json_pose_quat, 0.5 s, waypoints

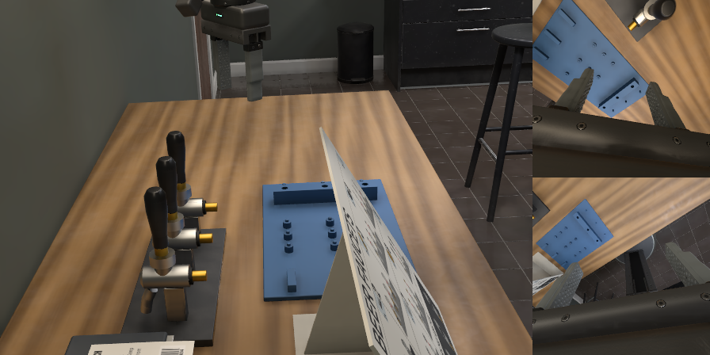R 457 20 511, 0 0 -100, 0 -100 0, 110. L 484 368 258, 0 0 -100, 83 -55 0, 70. Camera 67 1291 552, 35 -85 -40, -93 -36 -5
{"right": {"position": [0.457, 0.020, 0.511], "rotation": [0.000, 1.000, 0.000, 0.000], "gripper": 0.110}, "left": {"position": [0.484, 0.368, 0.258], "rotation": [0.001, 0.881, 0.473, 0.001], "gripper": 0.070}}

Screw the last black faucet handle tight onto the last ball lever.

{"done": true}
